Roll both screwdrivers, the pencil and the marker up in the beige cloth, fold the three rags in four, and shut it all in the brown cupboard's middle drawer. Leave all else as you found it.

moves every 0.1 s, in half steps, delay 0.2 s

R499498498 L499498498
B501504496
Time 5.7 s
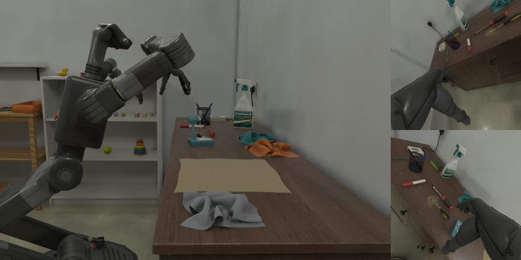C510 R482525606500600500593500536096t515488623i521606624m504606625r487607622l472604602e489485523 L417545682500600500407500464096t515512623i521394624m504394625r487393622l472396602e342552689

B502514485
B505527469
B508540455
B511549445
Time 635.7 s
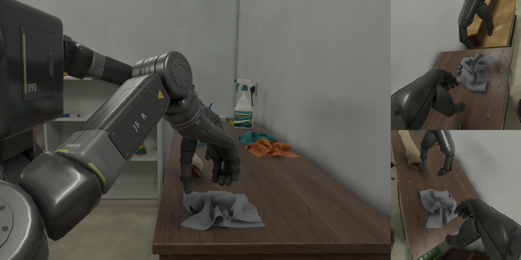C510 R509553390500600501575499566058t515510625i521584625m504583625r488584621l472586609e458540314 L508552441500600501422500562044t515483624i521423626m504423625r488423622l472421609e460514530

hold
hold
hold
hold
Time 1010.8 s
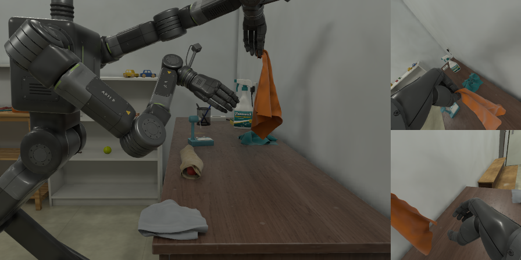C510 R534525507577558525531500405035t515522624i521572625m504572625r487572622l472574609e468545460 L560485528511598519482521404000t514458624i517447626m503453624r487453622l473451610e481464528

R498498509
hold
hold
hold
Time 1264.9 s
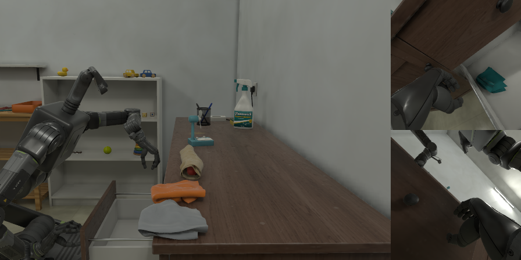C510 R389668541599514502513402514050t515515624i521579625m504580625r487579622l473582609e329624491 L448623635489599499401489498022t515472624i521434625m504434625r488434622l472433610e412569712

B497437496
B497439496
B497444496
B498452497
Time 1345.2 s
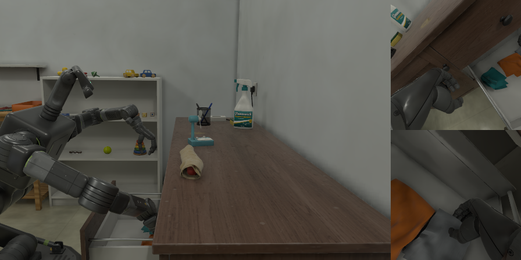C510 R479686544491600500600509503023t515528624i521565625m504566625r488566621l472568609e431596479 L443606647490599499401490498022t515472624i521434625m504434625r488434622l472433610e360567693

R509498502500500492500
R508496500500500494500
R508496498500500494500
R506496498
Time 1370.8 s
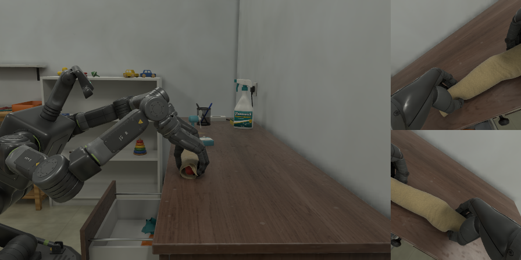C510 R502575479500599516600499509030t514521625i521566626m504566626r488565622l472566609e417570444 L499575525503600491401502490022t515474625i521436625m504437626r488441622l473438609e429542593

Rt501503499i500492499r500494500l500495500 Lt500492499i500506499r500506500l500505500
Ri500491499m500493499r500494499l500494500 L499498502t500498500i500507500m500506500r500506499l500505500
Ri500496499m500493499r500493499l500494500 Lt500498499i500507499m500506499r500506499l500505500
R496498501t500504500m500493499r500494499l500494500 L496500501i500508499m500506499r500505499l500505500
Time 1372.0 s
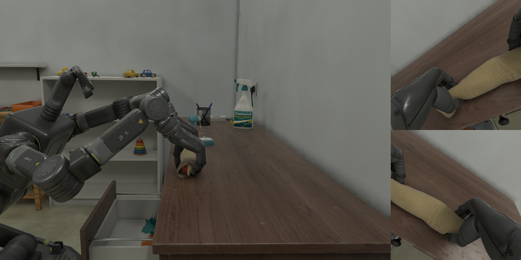C510 R502574479499599516600499509028t516515625i521560626m504556626r487552623l472552610e417570444 L499575525503600491401502490010t515472625i521445627m504449625r487453622l472451609e429542593

Rt500520497 L497500503i499510497m501504499
Lt501486497
Rm501494498
Li500511496
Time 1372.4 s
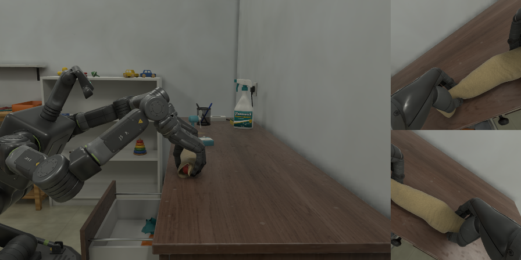C510 R502574479499599516600499509026t515517625i521559626m503557627r487554623l472553610e417570444 L498575525503600491401502490009t515471625i521445627m504450625r487453622l472451609e429542593

Lt501485496
R499500502 Li499511496
hold
R499498502
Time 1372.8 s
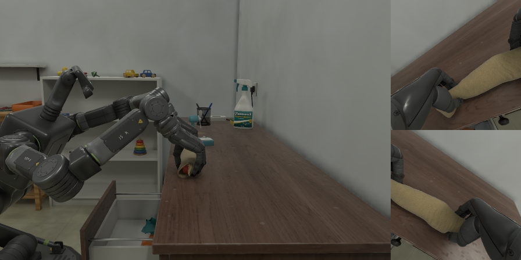C510 R502574479499599516600499509026t515517625i521559626m504557627r487554623l472554610e417570444 L499575525503600491401502490008t515471625i522446627m504450625r487453622l472451609e430542593

hold
hold
hold
hold
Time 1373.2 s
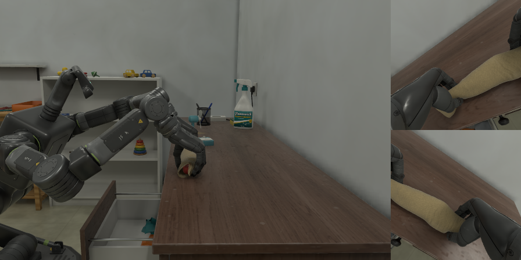C510 R502574479499599516600499509026t515517625i521559626m504557627r487554623l472554610e417570444 L499575525503600491401502490008t515471625i521446627m504450625r487453622l472451609e430542593

hold
hold
hold
L498498501
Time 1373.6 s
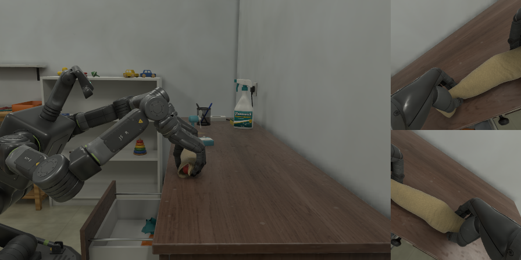C510 R502574479499599516600499509026t515517625i521559626m504557627r487554623l472554610e417570444 L499575525503600491401502490008t515471625i521446627m504450625r487453622l472451609e430542593

hold
hold
hold
hold
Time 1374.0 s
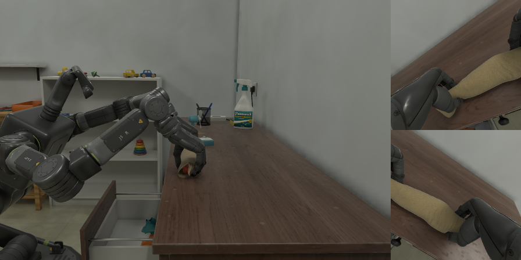C510 R502574479499599516600499509026t515517625i521559626m504557627r487554623l472554610e417570444 L499575525503600491401502490008t515471625i521446627m504450625r487453622l472451609e429542593

hold
L497500503
hold
hold
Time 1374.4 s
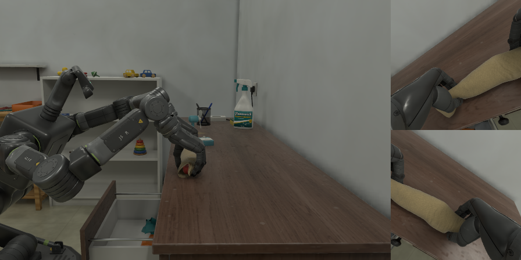C510 R502574479499599516600499509026t515517625i521559626m504557627r487554623l472554610e417570444 L498575525503600491401502490008t515471625i521446627m504450626r487453622l472451609e429542593

hold
R499500502
hold
hold
R499498502
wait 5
Rt501523496i500491497m500493497 L499498502t502481495i499513496m500505498
R499496502t501526494i500489496m500492496 L499496502t502478493i499515494m500506497
R497492503 L496492501
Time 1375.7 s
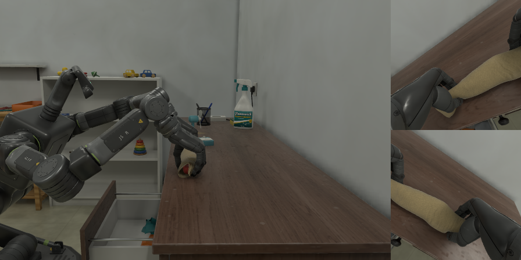C510 R502574479499599516600499509025t515518625i521559626m504557627r487554623l472554610e418570444 L499575525503600491401502490008t515470625i522445627m504450626r487453622l472451609e430542593

R496488501t501526494 L496488501t502477493i498516494
R496484501r501494497 L496484501t502478493
R496482501 L496484501
R499482502i499488496m501491496 L496484501
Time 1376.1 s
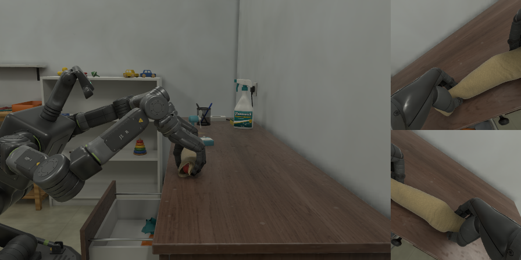C510 R502573479499599516600499509025t516519625i522560626m504557627r487554623l472554610e418569445 L499574525503600491401502490007t515469624i523444627m504451625r487453622l472451609e429541593

R499484502 L494484502
R499484502r501495498 L497482503
R496482501 L497482503
R496482501t501526494 L497484503
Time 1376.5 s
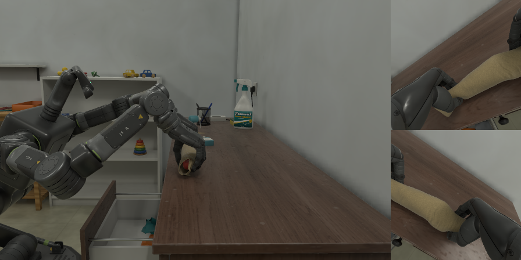C510 R502571479499599516600499509025t516519625i521560626m504557626r487553623l472554610e418568445 L498571525503600491401502490007t514469624i522444627m504451625r487453622l472451609e429540592

R497484503 L494484502
R499486502 L497486503
R499486502 L497486503
R498488501 L497490503
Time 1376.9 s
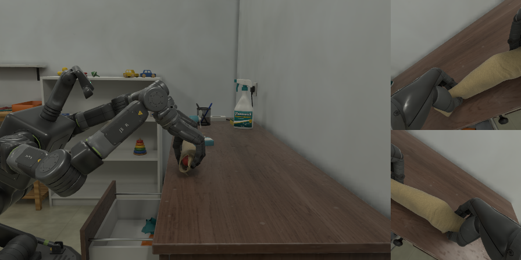C510 R501568479499599516600499509024t516519625i521560626m504556626r487553623l472554610e419566446 L498568525503600491401502490006t515469624i522444627m504451625r487453622l472451609e428539592

hold
R496494501 L496496501
hold
hold
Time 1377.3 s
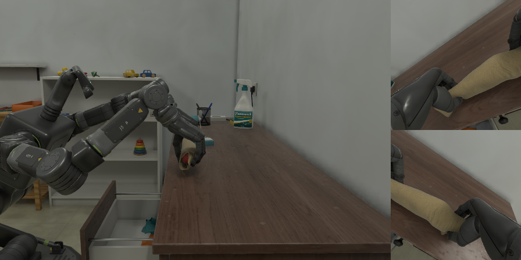C510 R501567479499599516600499509024t516519625i521560626m504556626r487553623l472554610e419566446 L498567525503600491401502490006t515469624i522445627m504451625r487453622l472451609e428538591

R499496502
hold
hold
hold
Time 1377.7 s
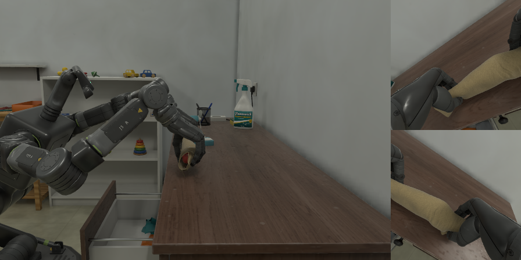C510 R501567479499599516600499509024t516519625i521560626m504556626r487553623l472554610e419566446 L498567525503600491401502490006t515469624i522445627m504451625r487453622l472451609e428538591

hold
hold
hold
hold
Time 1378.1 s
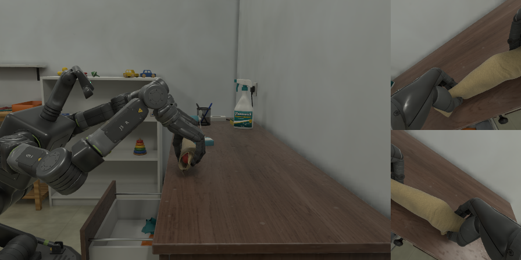C510 R501567479499599516600499509024t516519625i521560626m504556626r487553623l472554610e419566446 L498567525503600491401502490006t515469624i522445627m504451625r487453622l472451609e428538591

hold
L497496503
hold
hold
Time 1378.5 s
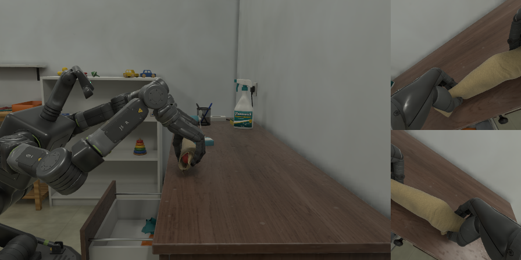C510 R501567479499599516600499509024t516519625i521560626m504556626r487553623l472554610e419566446 L498567525503600491401502490006t515469624i522445627m504451625r487453622l472451609e428538591

hold
hold
hold
hold
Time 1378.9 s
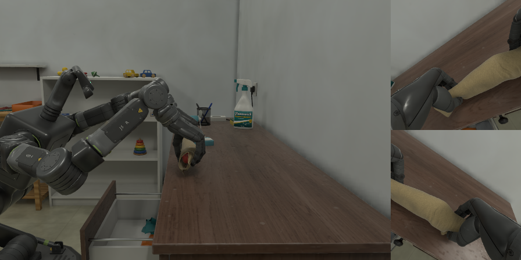C510 R501567479499599516600499509024t516519625i521560626m504556626r487553623l472554610e419566446 L498567525503600491401502490006t515469624i522445627m504451625r487453622l472451609e428538591

hold
hold
hold
hold
